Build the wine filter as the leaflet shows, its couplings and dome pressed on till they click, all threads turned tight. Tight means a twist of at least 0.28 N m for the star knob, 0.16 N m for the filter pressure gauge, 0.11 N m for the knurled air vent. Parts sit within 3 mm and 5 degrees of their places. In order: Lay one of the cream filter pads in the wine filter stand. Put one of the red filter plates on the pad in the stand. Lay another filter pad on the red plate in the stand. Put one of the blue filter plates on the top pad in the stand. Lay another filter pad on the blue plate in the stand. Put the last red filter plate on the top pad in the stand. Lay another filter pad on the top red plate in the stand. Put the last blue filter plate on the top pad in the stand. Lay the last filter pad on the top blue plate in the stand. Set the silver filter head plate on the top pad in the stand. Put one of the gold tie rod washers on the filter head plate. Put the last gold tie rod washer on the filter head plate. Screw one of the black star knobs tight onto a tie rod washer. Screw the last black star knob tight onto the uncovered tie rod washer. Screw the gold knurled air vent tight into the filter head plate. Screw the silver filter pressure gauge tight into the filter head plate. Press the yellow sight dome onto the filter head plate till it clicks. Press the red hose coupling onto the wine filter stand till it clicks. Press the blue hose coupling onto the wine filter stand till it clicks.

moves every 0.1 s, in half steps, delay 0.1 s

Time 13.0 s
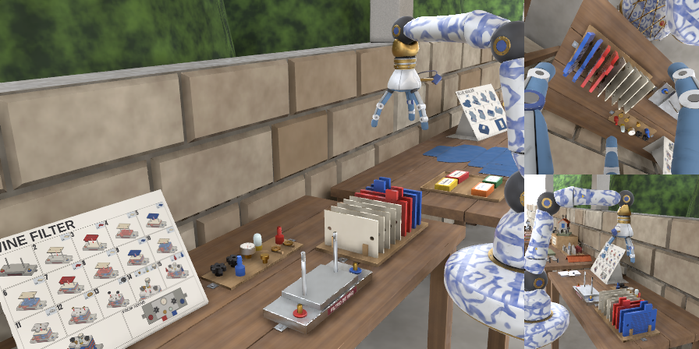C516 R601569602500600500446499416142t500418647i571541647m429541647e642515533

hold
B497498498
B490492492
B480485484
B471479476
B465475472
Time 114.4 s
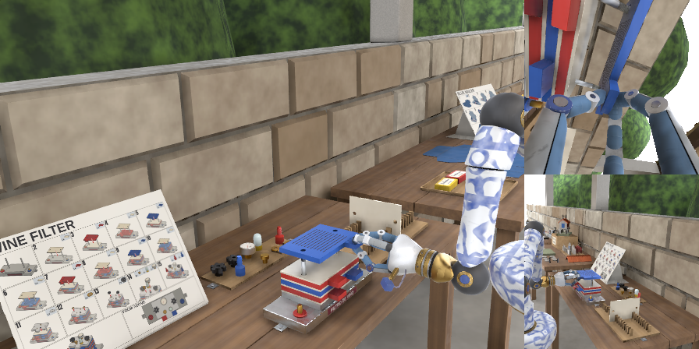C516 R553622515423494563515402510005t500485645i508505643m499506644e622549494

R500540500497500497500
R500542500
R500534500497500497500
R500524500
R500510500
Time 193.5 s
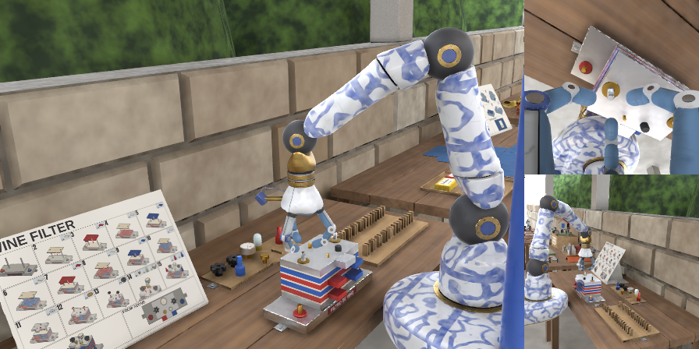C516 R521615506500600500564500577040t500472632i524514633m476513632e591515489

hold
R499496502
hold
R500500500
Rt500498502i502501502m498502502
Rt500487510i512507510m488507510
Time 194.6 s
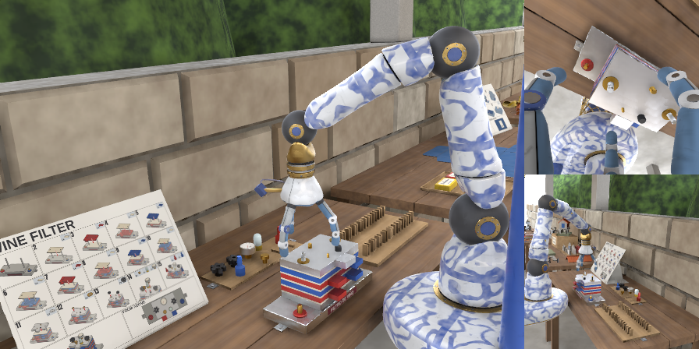C516 R521614506500600500564500577140t500422648i567539648m433539648e592515489

hold
hold
R493488506t500507500i495497500m504497500
R483480515500496500500t500513500i490495500m509494500
R468480528500484500500t500512500i490495500m510494500
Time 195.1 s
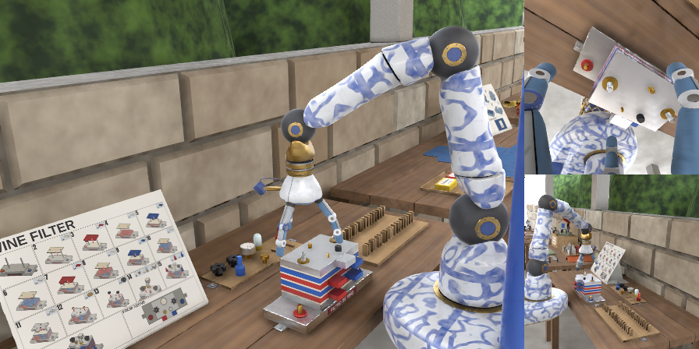C516 R518611508500600500562500578131t500428647i564537647m436537647e591515489

R457488539500468500500t500509499i491495499m509495499
R448496544500450500500t500506500i491495500m509495500
R448502546500434500500t500505500i491495500m510495500
R446510546500424500500t500505500i490494500m510494500
R448514544500418500500t500506500i491495500m510494500
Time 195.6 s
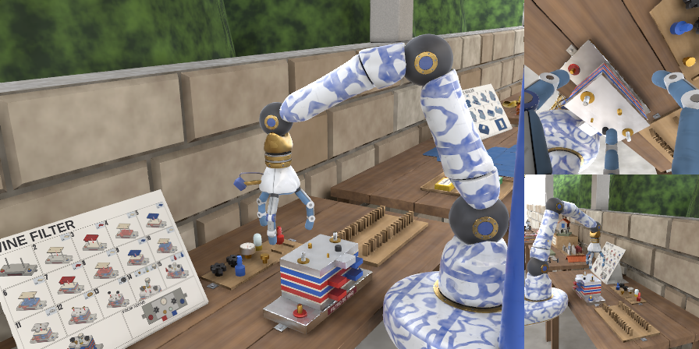C516 R506611518501600499521500598106t500437647i552530647m449530647e578520493

R449518543502416501500t500507500i491495500m510494500
R449520543501416503500t500508500i490494500m510494500
R447524542499416502500t500508500i490494500m510494500
R450526541500416500500t500508500i490494500m510494500
R450528541500416500500t500508500i490494500m511494500
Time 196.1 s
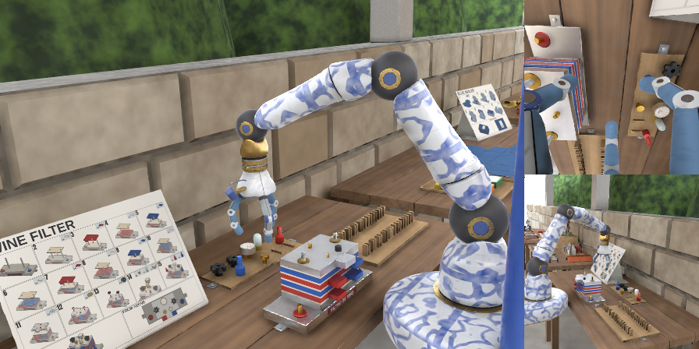C516 R492617530501600500442501582073t500449647i536521647m465520647e565528502

R450528541499416502500t500510500i489494500m510494500
R450528541499416502500t500512500i495497500m505497500
R453528539502416501500t500512500i495497500m504498500
R453528539502418501500t500511500
R452530541499418502500t500507498i488493496m511494496
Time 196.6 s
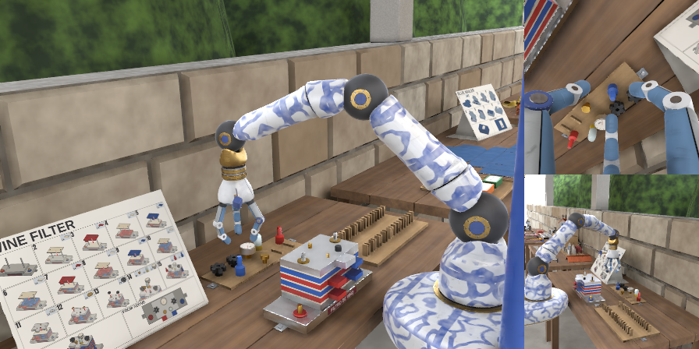C516 R479625541501600500402501520048t500466647i527516647m473516647e553540513

R452530541499420502500t500501500i499500500m501500500
R454532542502426501500t500502500
R455534538502442501500i505503501
R458536537500458500500
R470536527499476502500
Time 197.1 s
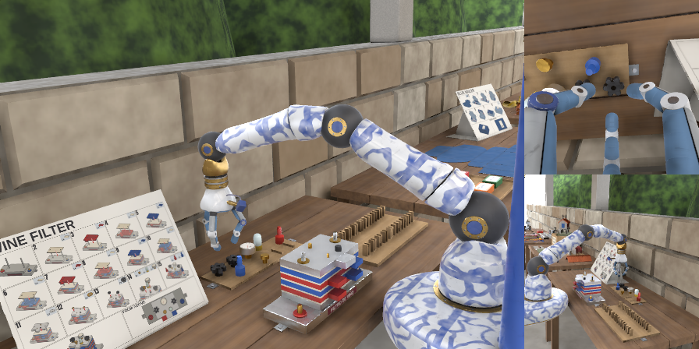C516 R468633550501600500405501470045t500469646i526516646m474515647e543558522

R483532517501490503500m499500500
R493518508
hold
hold
hold
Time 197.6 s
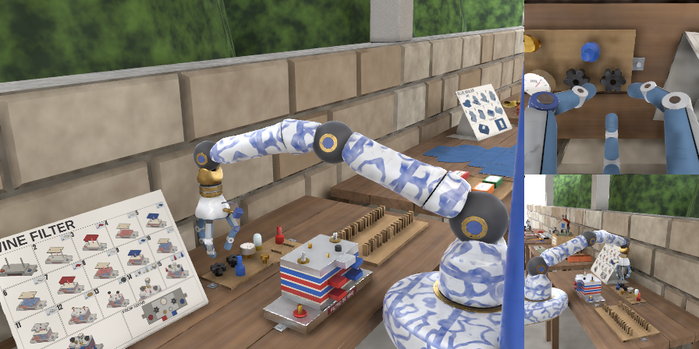C516 R466637552500600500406500466046t500469646i527516646m473515647e541563523

R501514496
R503534493
R503550493
R501556496
R501546498
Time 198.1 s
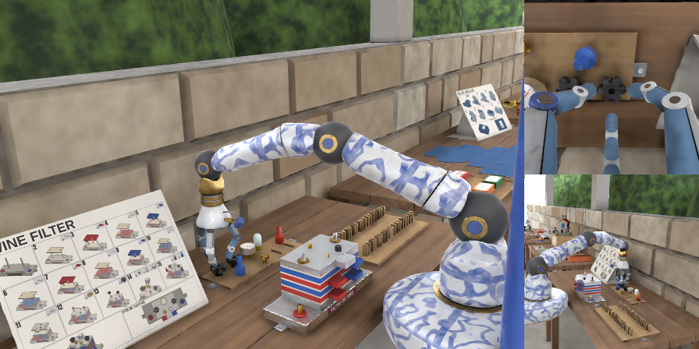C516 R466648551500600500406500466046t500469646i527516646m473515647e540564523

R500532500
R500514500
hold
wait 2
Rt500505500i496497500m505497500
Rt500510500i491495500m510494500
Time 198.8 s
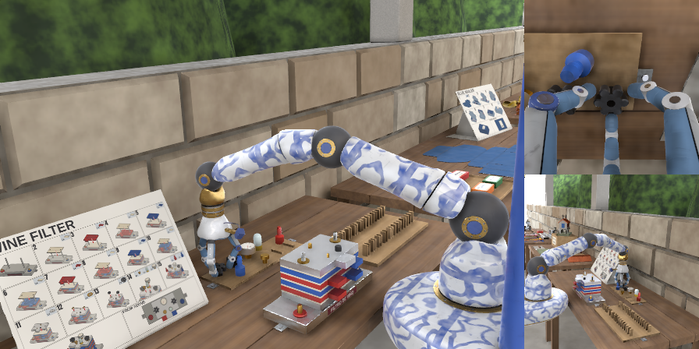C516 R466650551500600500406500466046t500469646i527516646m473515647e540566523

Rt500511500i490494500m511494500
Rt500505500i495497500m501499499
Rt500507496i490494495m511493494
Rt500519489i476486484m525485483
Rt500529483i465480473m536479472
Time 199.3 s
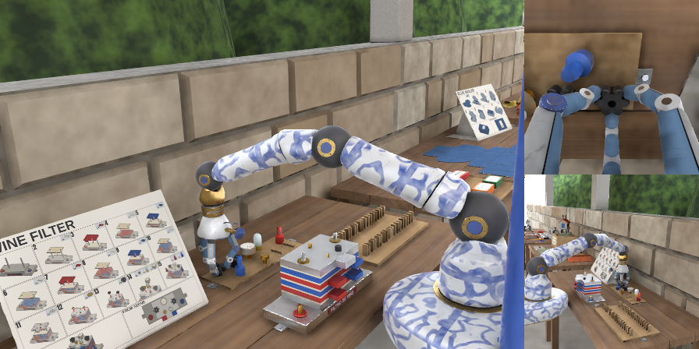C516 R466650551500600500406500466030t500477646i520512646m480512646e540566523

Rt500528483
R502492501500498500500t500522488i473484482m529483481
R503476499t500518491i477486486m525486485
R512452496500492500500
R531428493500480500500
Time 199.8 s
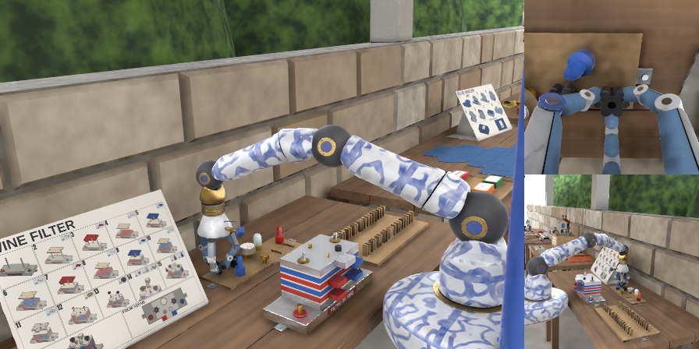C516 R466647551500600500406500465028t500478645i519511645m481511645e541562523

R559416486500458500500
R584416477499432497500t500520490i475485484m526484483
R603422473499412497500t500523488i472484481m530482480
R610430472499404497500t500526485i469482477m532481476
R615434469499400497500t500527484i467481475m534480474
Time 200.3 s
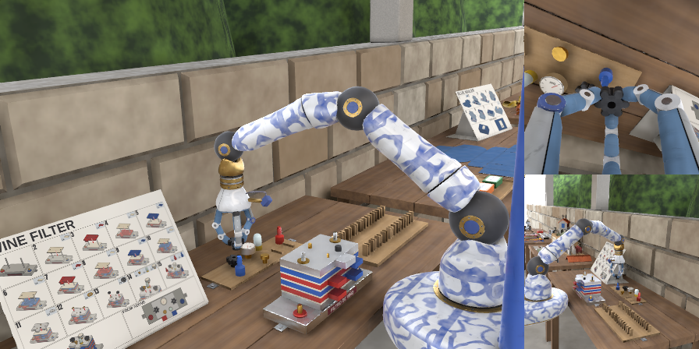C516 R485627546500600500437500422028t500478645i519511645m481511645e562537521

R615438469499400497500
R617442470499400497500m534480475
R617448468499400497500
R620454467500402496500
R624464467500404496500
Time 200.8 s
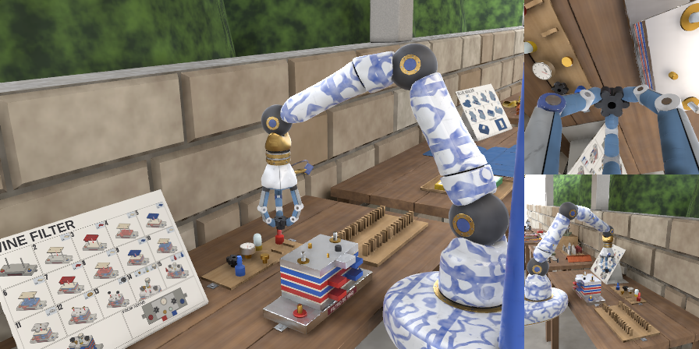C516 R515613539499600500521501402027t500479645i519511645m481511645e589519509

R619482469499416497500
R610504472497438497500
R583520479497464497500
R547530490499484497500
R519526496
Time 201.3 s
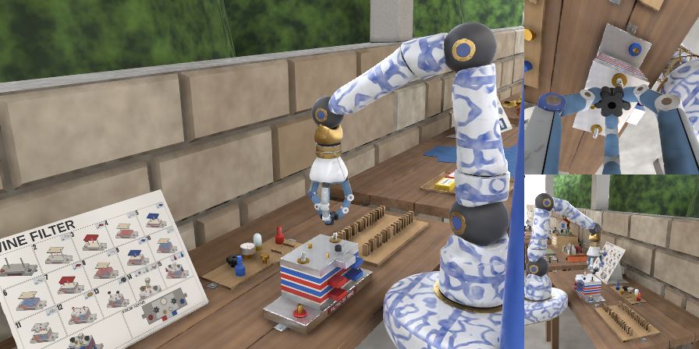C516 R541612532500600500569500427027t500479645i519511645m481511645e602514490

R504514500t500524487i470482478m531481478
Rt500518491i476485485m525485485
R500500500i477486485m524485485
hold
R498502499
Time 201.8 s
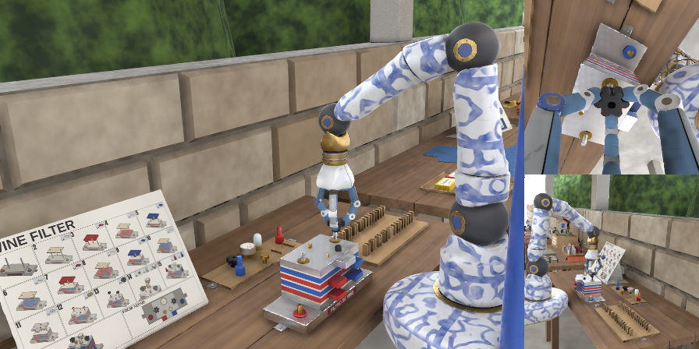C516 R542615532500600500569500428028t500478645i519511645m481511645e601514491

R496502500
R496506500
R497510501
R500514500
R500516500
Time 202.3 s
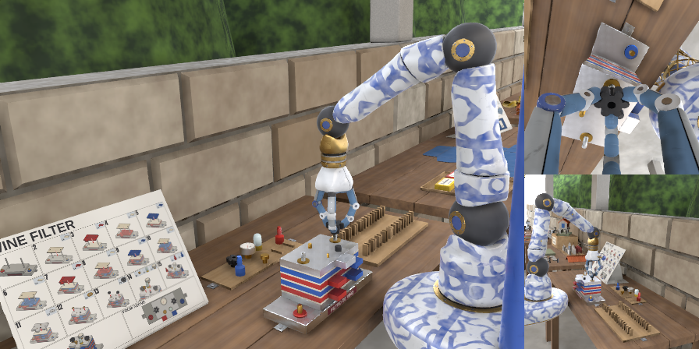C516 R542617532500600500569500428028t500478645i519511645m481511645e601514493

R500516500
R500514500
R500510500
hold
Rt500522489i473484482m527483482
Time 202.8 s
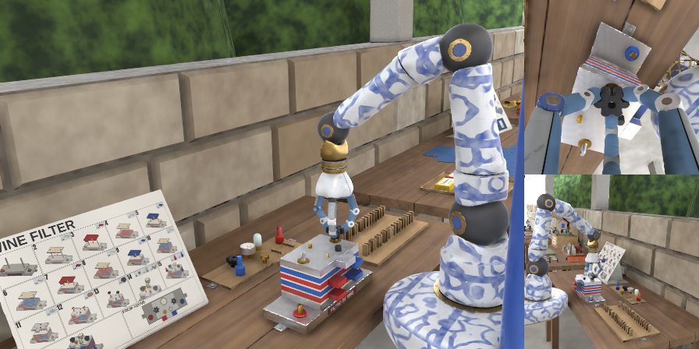C516 R542620532500600500569500428028t500478645i519511645m481511645e600514494

Rt500524487i470482479m530481479
Rt500527485i467481475m533480475
R500504500500524500500
R500504500500564500500
R500502500500596500500
R500502500500608500500
R500502500500612500500
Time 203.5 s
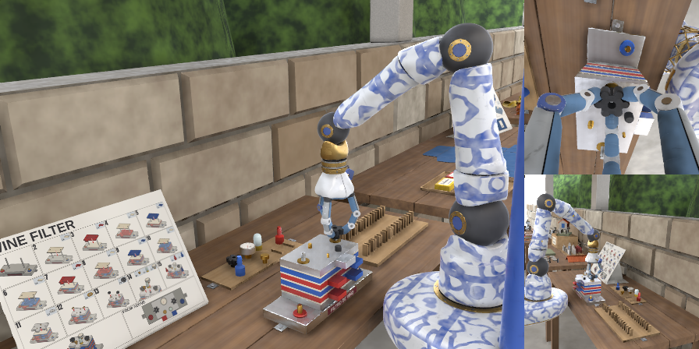C516 R542620532500600500528500404027t500479645i519511645m482511645e600514494

R500502500500612500500
R500502500500610500500
R500502500499610502500
R500502500499610502500
R500502500500612500500
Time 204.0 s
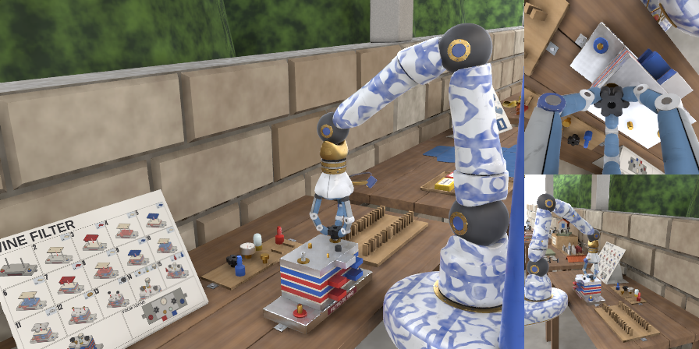C516 R542620532500600500429500429027t500479645i519511645m482511645e600514494

R500502500500612500500
R500502500500612500500
R502502501500610500500
R501502498500610500500
R501502498502612501500
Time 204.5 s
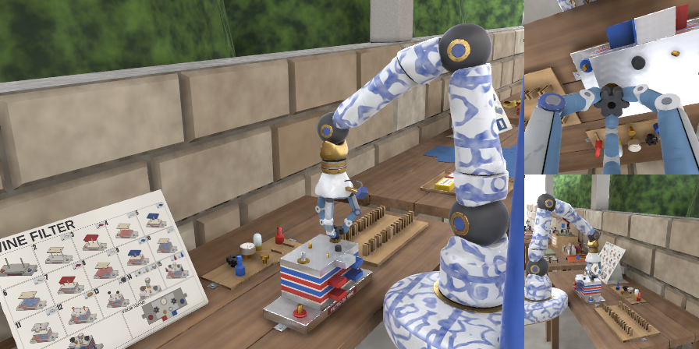C516 R542620532501600500402501520027t500479645i519511645m481511645e600514494

R501502498501610503500
R501502498501610503500
R501502498500610500500
R501502498500612500500m532479476
R501502498500612500500
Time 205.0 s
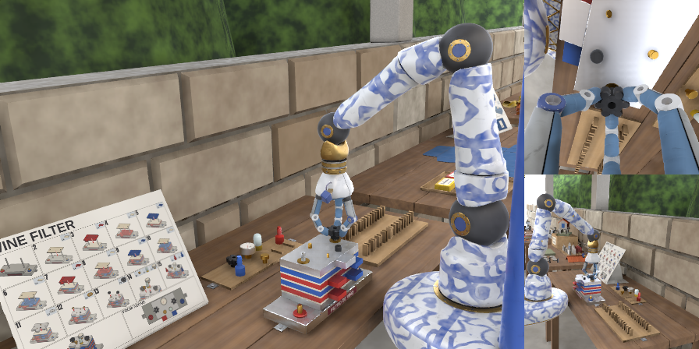C516 R542620532501600500461500592027t500479645i519511645m481511645e600514494

R501502498501612503500
R501502498501610503500
R501500498500610500500
R500500500500610500500
R501502498500612500500
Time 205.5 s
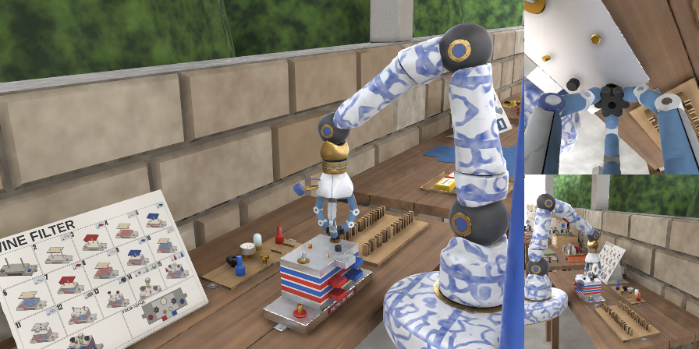C516 R542620532500600500546500589027t500479645i519511645m481511645e599514494

R501500498502610501500
R501500498500610500500
R501500498500610500500
R500500500500610500500
R500500500502608501500
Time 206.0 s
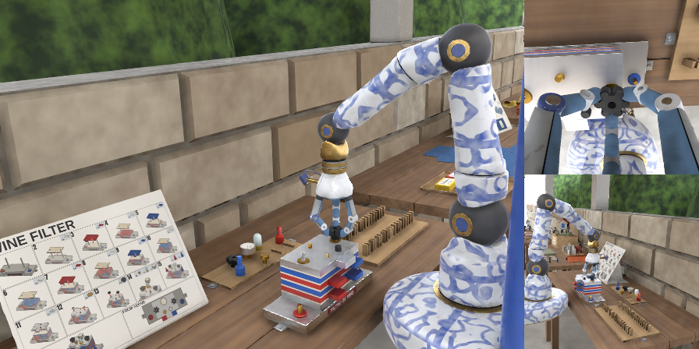C516 R542620532500600499599500511027t500479645i519511645m481511645e599514494

R498500499502586501500
R498500499500546500500
hold
hold
hold
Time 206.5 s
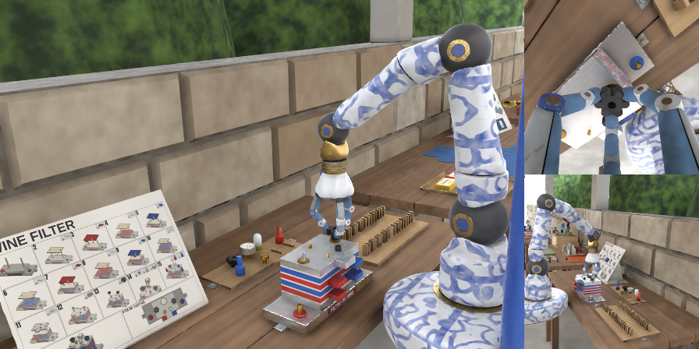C516 R542620532500600500592500462029t500478645i520511645m481511645e599514494

Rt500514493i482489490m518488490
Rt500501500i499500500m501500500
Rt500499500i501500500m499500500
Rt500499500i501500500m499500500
Rt500498500i501500500m499500500
Rt500498500i501501500m498501500
Rt500490500i508504500m491504500
Rt500488501i509505501m489505501
Rt500492501i509505501m492504501
R502500501i504502501m497502501
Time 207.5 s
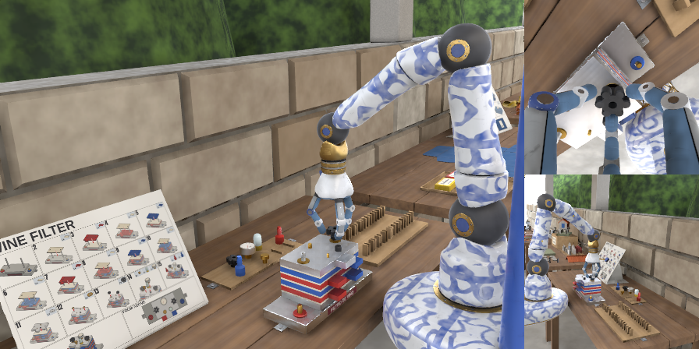C516 R541620532500600500593500462050t500466646i528516646m471516646e599514494

R502500501500476500500i501500500
R500500500500432500500
R500500500500400500500i499500500
R500500500501390498500i499500500
R500500500501388498500
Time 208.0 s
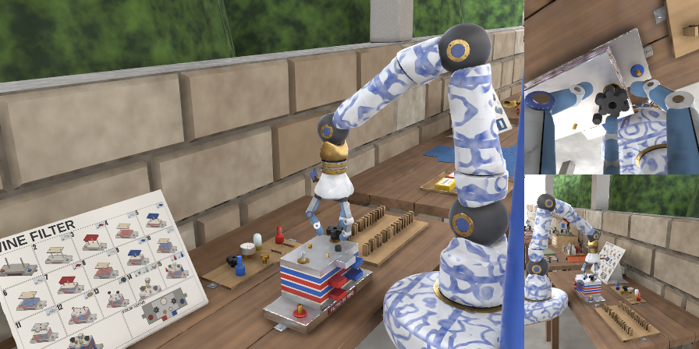C516 R542620532500600500598500522054t500465646i530517647m470517647e599514494

R500500500498388499500
R500500500498386499500
R500498500500388500500
R500498500500388500500
R500500500498388499500
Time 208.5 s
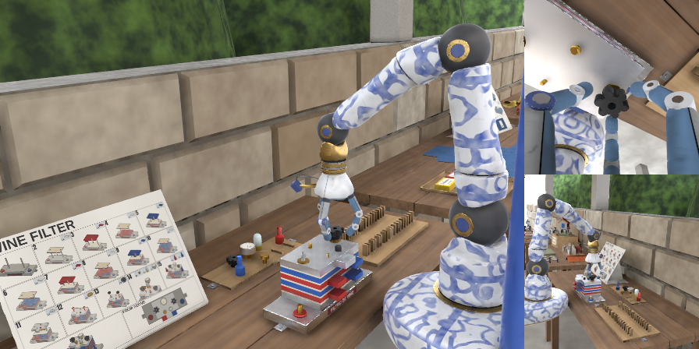C516 R542620532500600500534500594054t500465646i530517647m470517647e599514494

R500500500498388499500
R500500500500386500500
R500500500500386500500
R500500500501386498500
R500500500501388498500
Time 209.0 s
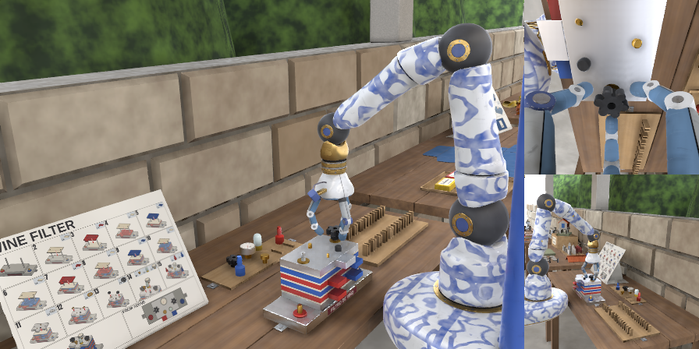C516 R542620532500600500447500585054t500465646i530517647m470517647e599514494

R500500500500388500500
R500500500498388499500
R500500500499388497500
R500498500501386498500
R500498500500388500500
